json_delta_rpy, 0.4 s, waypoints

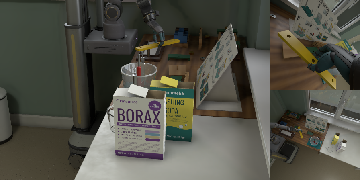R 364 -349 155, 0 0 -100, 69 -73 0, 26, tips 13 21 104, 17 60 105, 4 60 105. Base. Camera 587 -2327 821, -16 89 -42, 99 17 -1

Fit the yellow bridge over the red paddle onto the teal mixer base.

{"arm": {"position": {"x": 2.7, "y": -76.2, "z": 80.9}, "rotation": {"roll": 0.0, "pitch": 0.1, "yaw": 29.5}, "grip": 0.15, "thumb": {"thumb_x": 1.9, "thumb_y": 24.7, "thumb_z": -9.0}, "index": {"index_x": 0.3, "index_y": -16.1, "index_z": -4.7}, "middle": {"middle_x": 0.4, "middle_y": -10.6, "middle_z": -3.7}}, "base": {"forward": 0.0, "left": -0.1, "turn_left": 0.0}}
